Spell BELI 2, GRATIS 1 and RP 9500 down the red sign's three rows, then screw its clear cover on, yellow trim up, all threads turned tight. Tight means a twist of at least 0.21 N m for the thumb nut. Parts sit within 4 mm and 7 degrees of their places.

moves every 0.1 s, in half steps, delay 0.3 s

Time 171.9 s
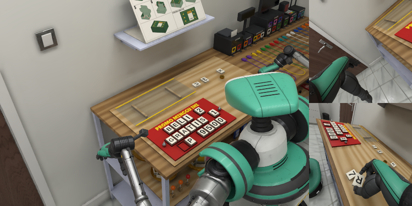C538 R630747583498596471400500509024t515519624i515573625m507544566r490541558l478540553e691708523 L452729446500600500564500423096t515512623i521394624m504394625r487393622l472396602e500705354

R398500419500438500500
R398500419498440501500m500501499r500502499
R398500419498440501500
R398498419500440500500e417480563
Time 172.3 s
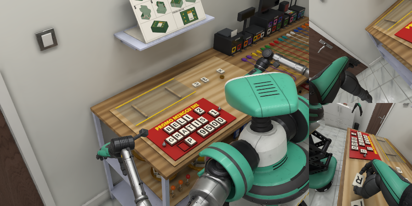C538 R609747565511596473407501463024t515519624i515573625m507545563r490542556l478541551e682707533 L452729446500600500564500423096t515512623i521394624m504394625r487393622l472396602e500705354

R400498419500440500500e400480560
R400498419501440502500e387482555
R401500416499440503500e374486548
R402502418500440500500e363490537
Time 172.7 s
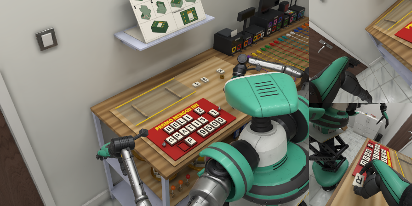C538 R588747548523595481433501426025t515519624i515573625m507545563r490543556l478541551e664703547 L452729447500600500564500423096t515512623i521394624m504394625r487393622l472396602e500704354

R400498419500440500500e354494524
R401498416498440501500e344492507
R403500415498438501500e340494489
R403500415501438502500e340494469
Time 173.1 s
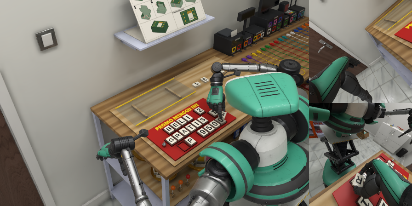C538 R567747531529595492472501404025t515519624i515573625m507545563r490543556l478541551e635701555 L452729447500600500564500423096t515512623i521394624m504394625r487393622l472396602e500704354

R403500415501440502500e344498449
R404498417501440502500e351498431
R414502425501446502500e368500420
R426504435501452502500e394504419
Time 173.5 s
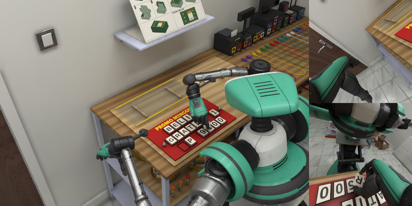C538 R546747514529595505518500402025t515519624i515573625m507545563r490543556l478541551e601700549 L452729447500600500564500423096t515512623i521394624m504394625r487393622l472396602e500704354

R442506447501462502500e420504427
R457512460501470502500e441506439
R471512476501482502500e463504458
R485512487500490500500e480504476
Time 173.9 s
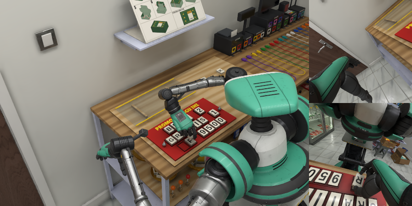C538 R528747499525596516554500416025t515519624i515573625m507545563r490543556l478541551e577701532 L452729446500600500564500423096t515512623i521394624m504394625r487393622l472396602e500705354

R496508495
hold
R500500500501500502500
hold
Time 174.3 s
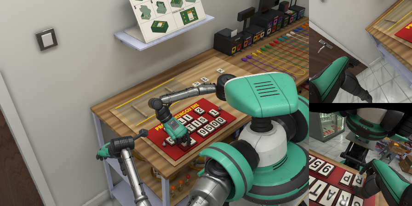C538 R523750495523595519564499423025t515519624i515573625m507545563r490543556l478541551e571702526 L452729446500600500564500423096t515512623i521394624m504394625r487393622l472396602e500705354

hold
hold
R500504500499498498500
R502510499498498496500
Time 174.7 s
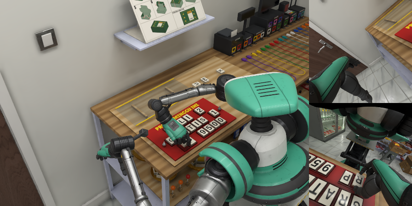C538 R522750495523596519564500423025t515519624i515573625m507545563r490543556l478541551e571701526 L452729446500600500564500423096t515512623i521394624m504394625r487393622l472396602e500705354

R502516499497496495500
R502520499
R500520500499498498500
R500518500t501511498i502489498
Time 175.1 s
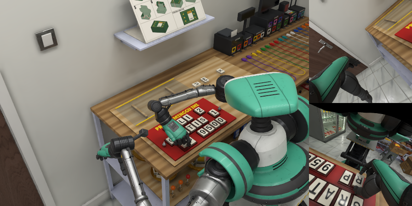C538 R523752495525595518565498424025t515519624i515573625m507545563r490543556l478541551e571703525 L452729446500600500564500423096t515512623i521394624m504394625r487393622l472396602e500705354

R500512500t500504500i500496500
Rt499499500i500501500
R502504499t499498500i500501500
Rt499500500i500499500
